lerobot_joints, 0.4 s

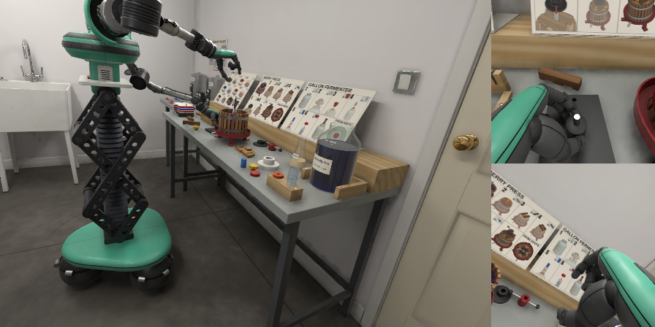R joints 33 87 -40 140 18 -53 78, 467 -258 1147, 51 0 -86, 86 0 51, 32, tips 15 14 124, 15 79 125, 6 44 74, -10 40 66, -22 39 59. L joints 27 20 -33 61 41 -26 39, 600 130 815, 17 -59 -79, -96 -28 0, 26, tips 14 -27 124, 24 -68 125, 6 -69 124, -10 -40 60, -21 -40 54. Torso joints 379. Base. Camera -77 -1330 1184, 49 80 -35, 87 -49 10
{"right_j1.pos": 32.7, "right_j2.pos": 87.4, "right_j3.pos": -40.0, "right_j4.pos": 140.0, "right_j5.pos": 17.5, "right_j6.pos": -53.4, "right_j7.pos": 77.5, "right_grip.pos": 34, "right_thumb_x.pos": 14.8, "right_thumb_y.pos": 14.2, "right_thumb_z.pos": 123.9, "right_index_x.pos": 14.8, "right_index_y.pos": 79.1, "right_index_z.pos": 125.1, "right_middle_x.pos": 6.4, "right_middle_y.pos": 43.9, "right_middle_z.pos": 73.9, "right_ring_x.pos": -9.8, "right_ring_y.pos": 40.0, "right_ring_z.pos": 65.7, "right_little_x.pos": -21.8, "right_little_y.pos": 39.5, "right_little_z.pos": 59.2, "left_j1.pos": 26.7, "left_j2.pos": 19.9, "left_j3.pos": -32.8, "left_j4.pos": 61.4, "left_j5.pos": 41.3, "left_j6.pos": -26.0, "left_j7.pos": 38.7, "left_grip.pos": 27, "left_thumb_x.pos": 14.4, "left_thumb_y.pos": -27.3, "left_thumb_z.pos": 123.9, "left_index_x.pos": 23.6, "left_index_y.pos": -67.8, "left_index_z.pos": 125.4, "left_middle_x.pos": 5.6, "left_middle_y.pos": -68.6, "left_middle_z.pos": 124.4, "left_ring_x.pos": -9.9, "left_ring_y.pos": -40.2, "left_ring_z.pos": 60.0, "left_little_x.pos": -20.9, "left_little_y.pos": -39.9, "left_little_z.pos": 54.3, "t1.pos": 378.8, "forward.pos": 0.0, "left.pos": 0.0, "turn_left.pos": 0.0}

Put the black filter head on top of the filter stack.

{"right_j1.pos": 32.7, "right_j2.pos": 87.4, "right_j3.pos": -40.0, "right_j4.pos": 140.1, "right_j5.pos": 17.5, "right_j6.pos": -53.5, "right_j7.pos": 77.6, "right_grip.pos": 34, "right_thumb_x.pos": 14.9, "right_thumb_y.pos": 13.6, "right_thumb_z.pos": 123.8, "right_index_x.pos": 15.3, "right_index_y.pos": 79.6, "right_index_z.pos": 125.0, "right_middle_x.pos": 6.4, "right_middle_y.pos": 43.9, "right_middle_z.pos": 74.0, "right_ring_x.pos": -9.9, "right_ring_y.pos": 40.2, "right_ring_z.pos": 65.5, "right_little_x.pos": -21.3, "right_little_y.pos": 39.4, "right_little_z.pos": 58.6, "left_j1.pos": 22.3, "left_j2.pos": 23.7, "left_j3.pos": -29.0, "left_j4.pos": 74.5, "left_j5.pos": 35.9, "left_j6.pos": -33.3, "left_j7.pos": 45.3, "left_grip.pos": 12, "left_thumb_x.pos": 19.4, "left_thumb_y.pos": -62.2, "left_thumb_z.pos": 109.0, "left_index_x.pos": 21.7, "left_index_y.pos": -47.8, "left_index_z.pos": 118.4, "left_middle_x.pos": 5.6, "left_middle_y.pos": -52.6, "left_middle_z.pos": 118.4, "left_ring_x.pos": -9.9, "left_ring_y.pos": -41.2, "left_ring_z.pos": 56.9, "left_little_x.pos": -20.9, "left_little_y.pos": -39.9, "left_little_z.pos": 52.3, "t1.pos": 378.9, "forward.pos": 0.0, "left.pos": 0.1, "turn_left.pos": 0.0}
